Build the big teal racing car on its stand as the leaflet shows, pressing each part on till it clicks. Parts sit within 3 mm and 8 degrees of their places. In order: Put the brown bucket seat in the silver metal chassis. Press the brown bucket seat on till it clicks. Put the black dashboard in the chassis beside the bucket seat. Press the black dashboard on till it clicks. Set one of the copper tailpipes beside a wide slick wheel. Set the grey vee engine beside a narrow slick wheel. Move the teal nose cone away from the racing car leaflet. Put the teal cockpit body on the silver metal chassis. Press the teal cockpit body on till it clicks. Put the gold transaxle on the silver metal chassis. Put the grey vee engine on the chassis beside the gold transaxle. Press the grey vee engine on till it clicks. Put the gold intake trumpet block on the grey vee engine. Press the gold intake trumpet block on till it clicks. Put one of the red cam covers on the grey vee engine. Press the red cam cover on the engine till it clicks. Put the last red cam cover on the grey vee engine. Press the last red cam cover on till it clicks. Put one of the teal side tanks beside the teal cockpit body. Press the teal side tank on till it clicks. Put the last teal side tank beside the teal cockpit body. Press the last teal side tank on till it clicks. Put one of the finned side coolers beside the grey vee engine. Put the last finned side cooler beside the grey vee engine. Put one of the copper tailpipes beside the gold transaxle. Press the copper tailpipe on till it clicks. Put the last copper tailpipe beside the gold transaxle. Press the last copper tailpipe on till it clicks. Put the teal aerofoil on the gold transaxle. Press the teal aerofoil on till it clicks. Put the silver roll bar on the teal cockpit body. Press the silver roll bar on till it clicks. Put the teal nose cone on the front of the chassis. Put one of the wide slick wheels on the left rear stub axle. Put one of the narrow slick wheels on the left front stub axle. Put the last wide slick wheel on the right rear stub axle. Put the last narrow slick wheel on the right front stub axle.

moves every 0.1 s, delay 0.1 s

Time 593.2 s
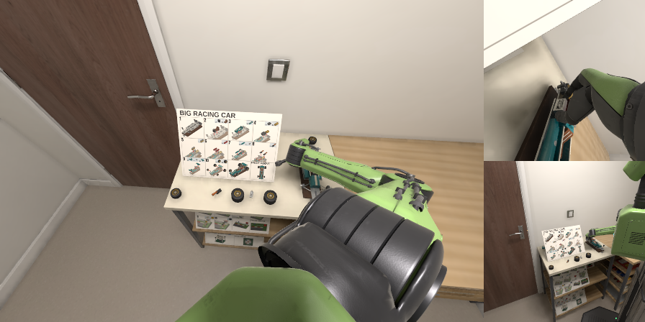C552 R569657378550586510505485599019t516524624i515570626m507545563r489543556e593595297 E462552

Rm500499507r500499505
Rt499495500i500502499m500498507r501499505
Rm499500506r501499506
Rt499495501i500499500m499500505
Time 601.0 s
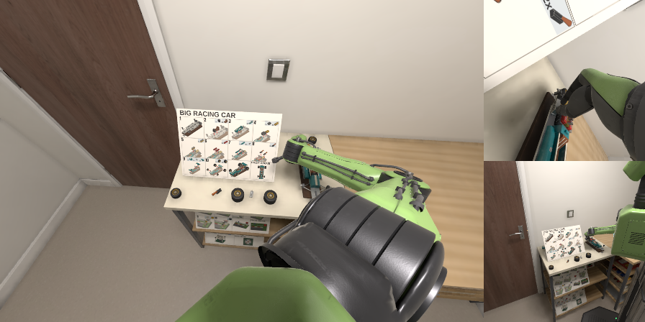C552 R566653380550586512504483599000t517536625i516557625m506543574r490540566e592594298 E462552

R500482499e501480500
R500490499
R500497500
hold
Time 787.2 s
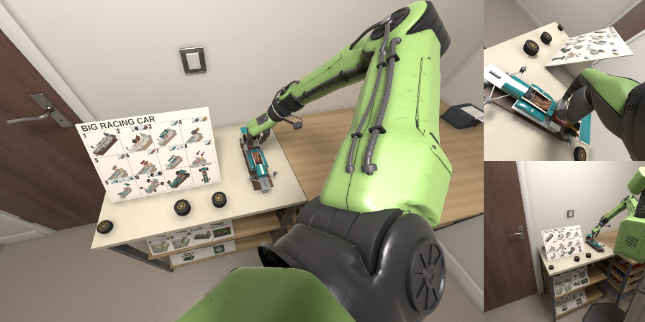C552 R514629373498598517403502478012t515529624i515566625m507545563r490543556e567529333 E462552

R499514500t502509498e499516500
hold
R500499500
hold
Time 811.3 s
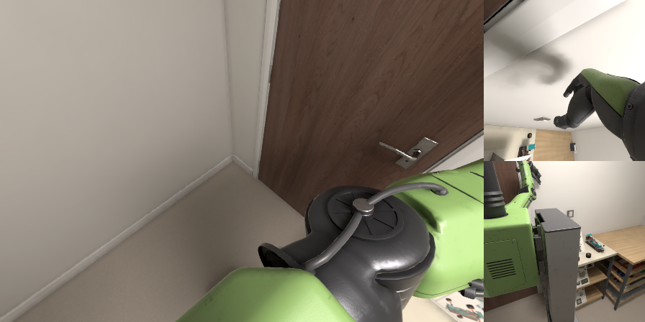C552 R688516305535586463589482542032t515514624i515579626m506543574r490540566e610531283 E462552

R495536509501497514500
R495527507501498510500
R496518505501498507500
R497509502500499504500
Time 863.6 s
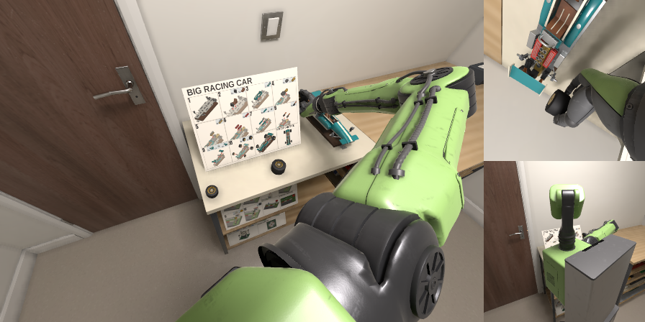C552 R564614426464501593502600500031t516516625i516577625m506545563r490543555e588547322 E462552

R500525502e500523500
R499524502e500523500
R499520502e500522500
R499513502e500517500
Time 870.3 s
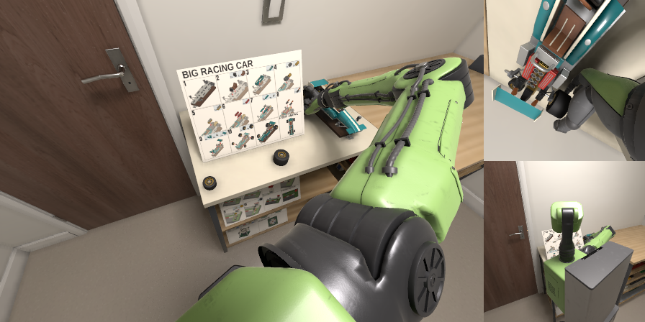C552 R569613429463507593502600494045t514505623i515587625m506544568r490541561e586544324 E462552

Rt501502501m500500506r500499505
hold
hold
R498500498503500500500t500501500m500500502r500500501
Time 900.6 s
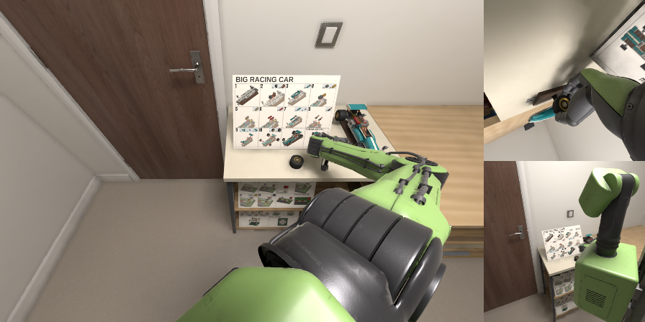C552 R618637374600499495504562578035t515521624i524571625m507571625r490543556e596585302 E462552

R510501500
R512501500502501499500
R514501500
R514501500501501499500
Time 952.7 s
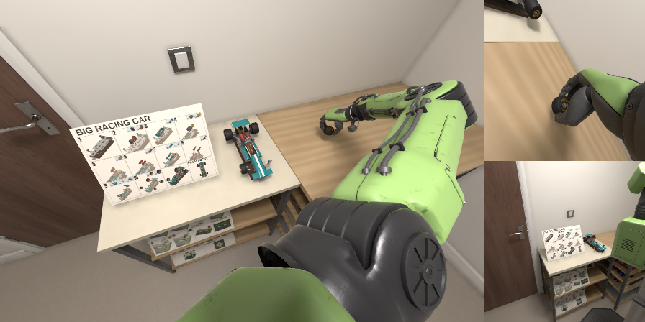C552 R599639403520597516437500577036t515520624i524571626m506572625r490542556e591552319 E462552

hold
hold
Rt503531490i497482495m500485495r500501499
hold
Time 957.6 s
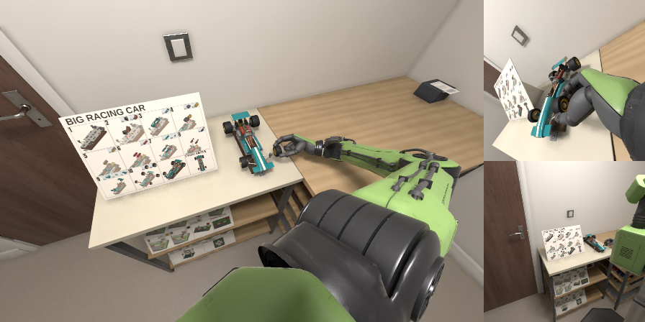C552 R537633367409526467466503594036t515520624i524571626m506572625r490543555e598581301 E462552

hold
R499499499
hold
hold
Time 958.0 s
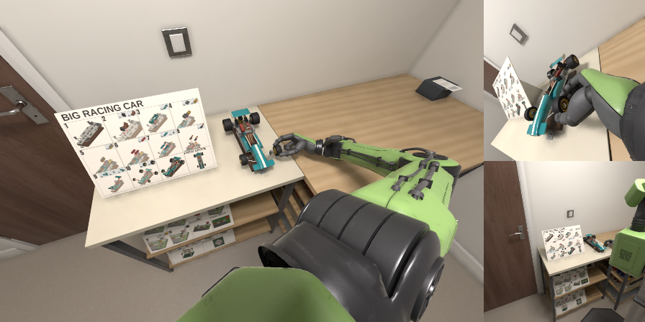C552 R536632367409526466466503594036t515520624i524571626m506572625r490543555e598581302 E462552

hold
R498500499
R496500498499500500500
R495500498
R495499498
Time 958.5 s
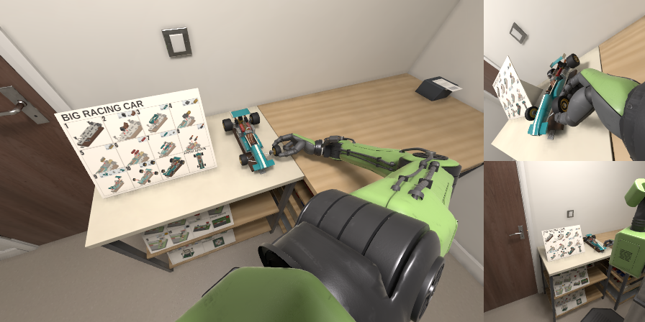C552 R535632366409525466466504594036t515520624i524571626m506572625r490543555e598581302 E462552

hold
hold
R499500500
hold
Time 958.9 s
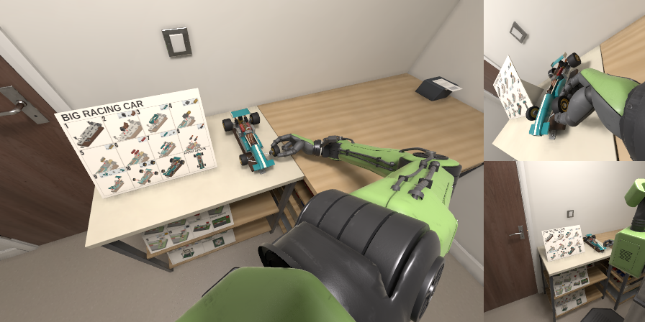C552 R534632366410525466466504594036t515520624i524571626m506572625r490543555e598581302 E462552

hold
hold
R498500499
R497500498
R495500498499500500500
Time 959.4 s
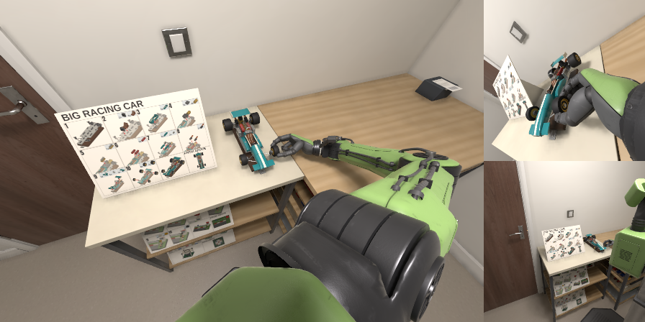C552 R534632366410525466466504594036t515520624i524571626m506572625r490543555e598581301 E462552

R495499498
R494499498t503533489i498481494
R492499497t503537487i497479493m500483494
R491499496t504541484i497477492m500481493
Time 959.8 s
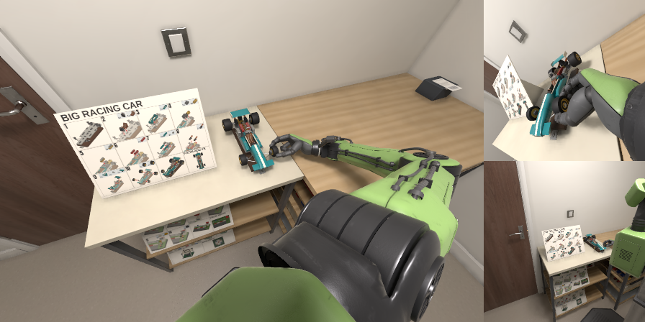C552 R532632366409525466466505594036t515520624i523571625m506572625r490543555e598580301 E462552

R490499496t505543483m500480493
R488499495500499500500
R487499495i498478493m499479492
R498499500500500500500 B500500500
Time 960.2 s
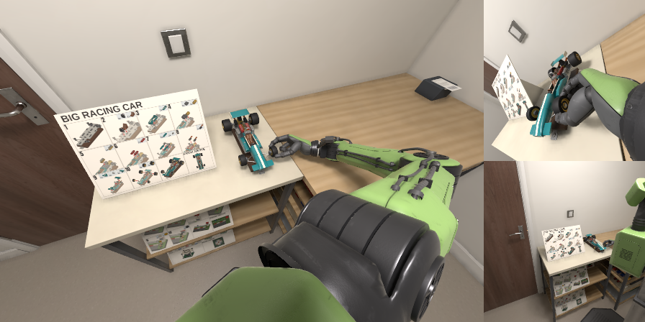C552 R531633365410526466466505594035t515520624i523570625m506571624r490543555e597580301 E462552

hold
R498500499
hold
hold
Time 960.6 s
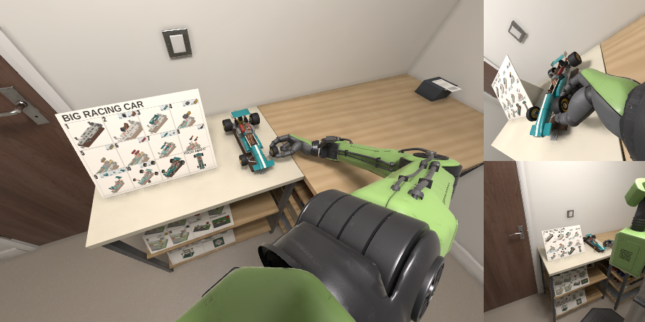C552 R532633366409525466466505594035t514520624i523570625m505571624r490543555e598581301 E462552

hold
R500500499
R500499499499500500500
hold
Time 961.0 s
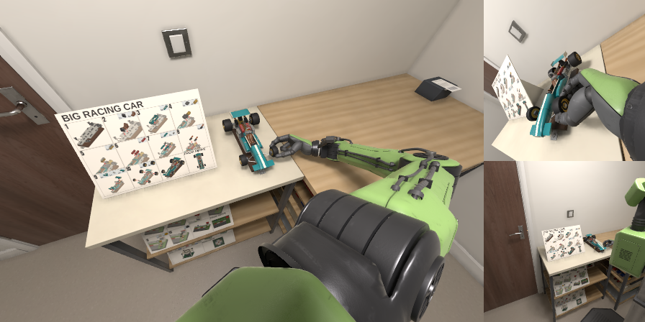C552 R533633366409525466466505594036t514520624i523570625m505571625r490543555e598580301 E462552

hold
Rt504533489i499483495m501484494
Rt501512498i500494499m500494499
Rt500499500i500501500m500501500
Rt500498500i499502500m499502500
Rt500497500i499503500m500503500
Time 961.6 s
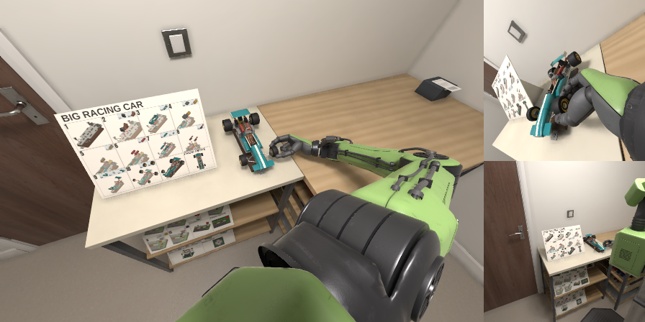C552 R533633366409525466466505594040t514518624i524573625m505573625r490543555e598580301 E462552

Rt500496500i499503500m500503500
R500500500t501493500i500509500m500508500r500498504
Rt501496500i501507500m501507500r500497506
Ri501504500m501503500r500498508
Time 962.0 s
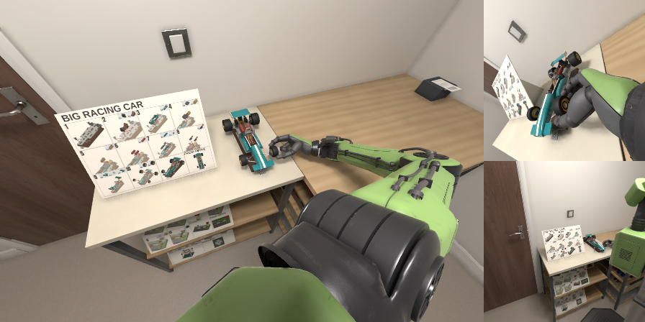C552 R533633366409525466466505594053t515512624i523580625m505580625r490541559e598580301 E462552

Rt500501500
Rt500501500r500500504
Rr500500503
hold
hold
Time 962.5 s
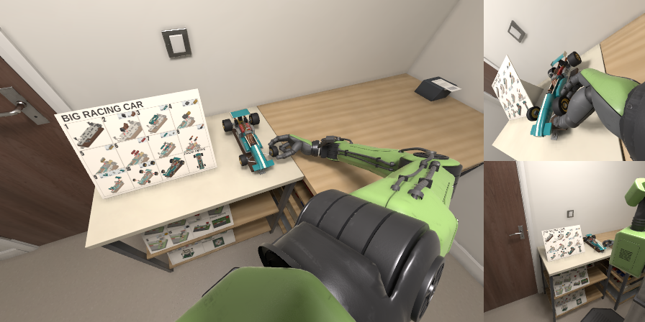C552 R533633366409525466466505594052t515513624i524580625m506580625r490540566e598580301 E462552

R500498500
R500493500e500492500
R500485500e500484500
R500478499e500477501
R500473498e500474502
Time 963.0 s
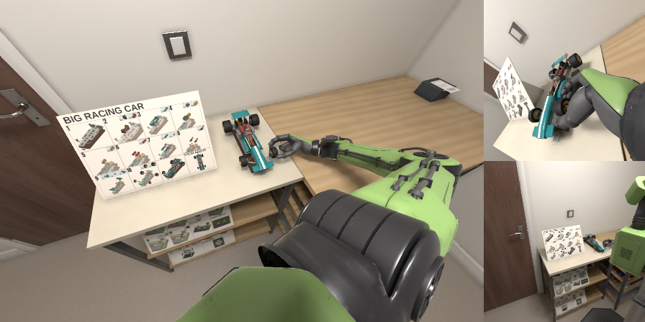C552 R533633366409525466466505594052t515513624i524580625m506580625r490540566e598579301 E462552

R500470499e500473503
R500472499e500474502
R500474499e500475501
R500475498e500476500
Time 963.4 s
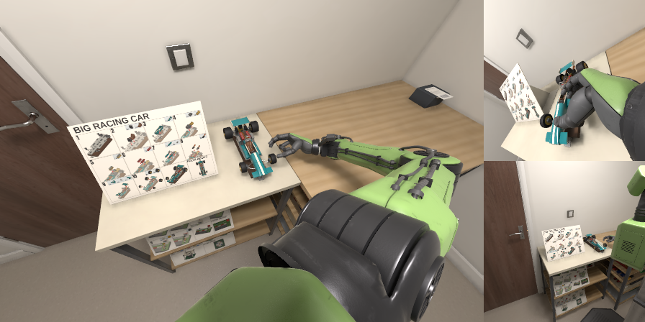C552 R533631366410525465465506594052t515513624i524580625m506580625r490540566e598578302 E462552

R500476498e500477500
R500476498e500477500
R500476499e500476500
R500479499e500478499
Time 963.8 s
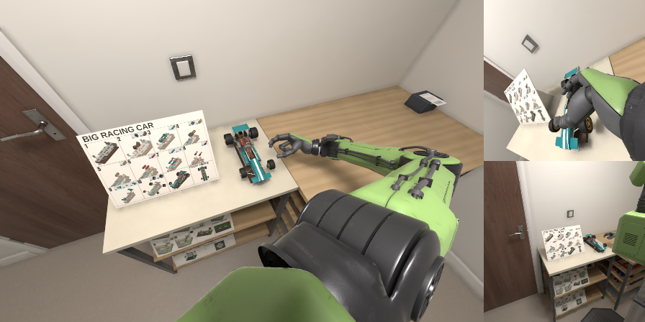C552 R533632366410525465465506594052t515513624i524580625m506580625r490540566e598578302 E462552

R500486499e500484498
hold
hold
hold
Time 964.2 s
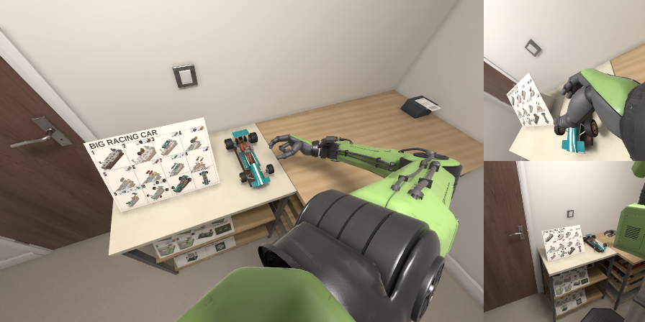C552 R533633366409525466466505594052t515513624i524580625m506580625r490540566e598581302 E462552

hold
hold
Rt500495500i500505500m500505500
hold
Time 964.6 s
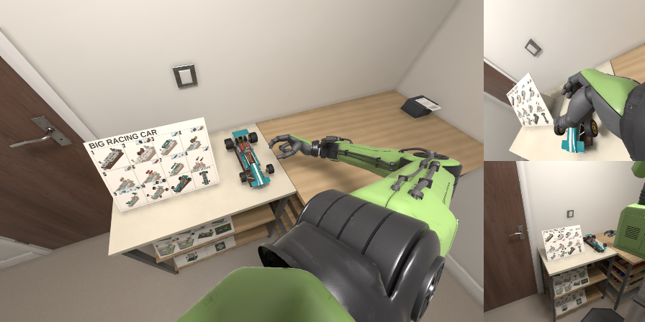C552 R533633366409525466466505594054t515513624i524581625m506581625r490540566e598580302 E462552

hold
hold
hold
hold
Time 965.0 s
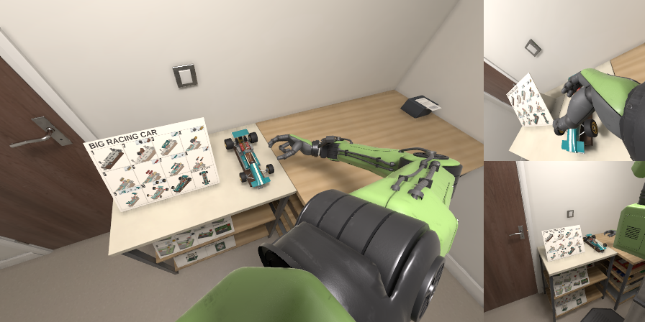C552 R533633366409525466466505594062t515509624i524585625m506585625r490540566e598580301 E462552

hold
hold
hold
hold
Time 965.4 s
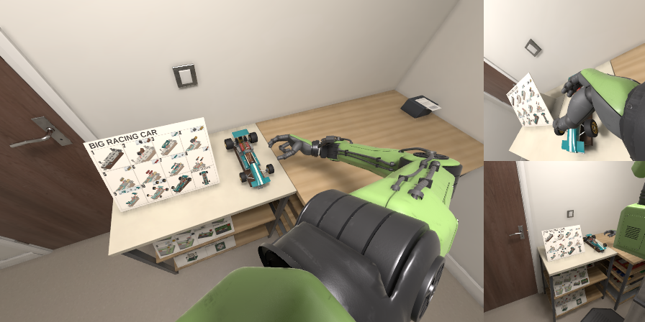C552 R533633366409525466466505594062t515509624i524585625m506585625r490540566e598580301 E462552

hold
hold
hold
hold
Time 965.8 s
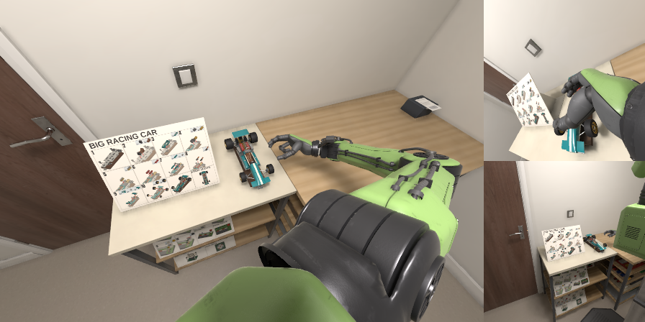C552 R533633366409525466466505594062t515509624i524585625m506585625r490540566e598580301 E462552

done
